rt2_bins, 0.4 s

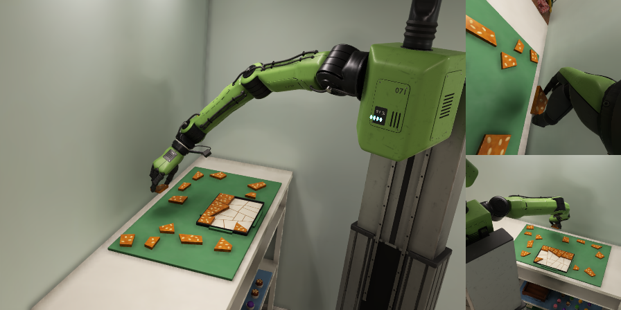R 236 -700 954, 8 -36 -93, 98 21 0, 36, tips 15 10 125, 15 78 125, 6 44 68, -10 41 60. Base. Camera 1064 431 1618, -67 -65 -36, -71 70 7

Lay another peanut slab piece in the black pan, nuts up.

0 128 128 150 128 128 128 200 127 128 128 128 128 128 128 128 128 128 128 128 128 128 128
